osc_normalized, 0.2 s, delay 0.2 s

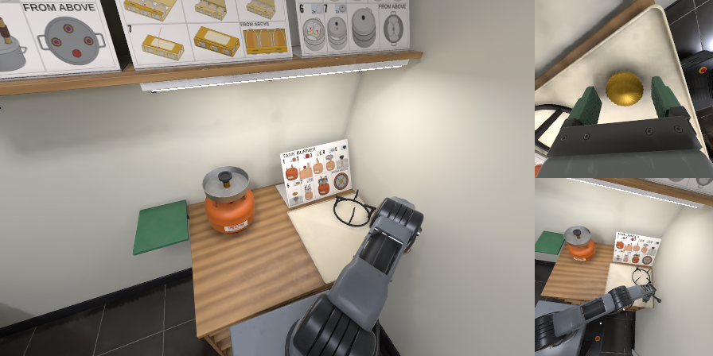R 341 -538 31, -6 -20 -98, -95 32 -1, 78. Base. Camera 20 141 842, 72 -23 -66, -31 -95 0

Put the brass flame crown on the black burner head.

[0.000, 0.000, -0.002, 0.000, 0.000, 0.000, 0.06, 0.000, 0.000, 0.000]
